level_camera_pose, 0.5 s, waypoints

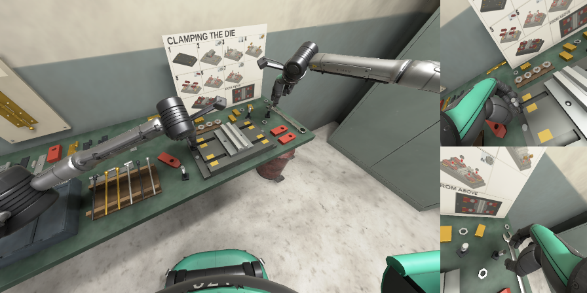R 233 341 540, 0 100 0, 24 0 97, 30, tips 15 24 124, 23 69 125, 7 69 125, -10 40 66, -22 39 60. L -88 367 331, 15 99 8, 48 -1 -88, 0, tips 15 -37 124, 24 -57 126, 6 -44 123, -10 -43 56, -22 -41 51. Base. Camera 426, 1 76 65, 100 -1 0
R558585385500600500524500597030t500500500i500500500m500500500r500500500l500500500 L478592333515599508548499412000t500500500i500500500m500500500r500500500l500500500 B500500500

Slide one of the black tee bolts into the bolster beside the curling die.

Ri500499500 L476592331t501490496i498509497m500502499
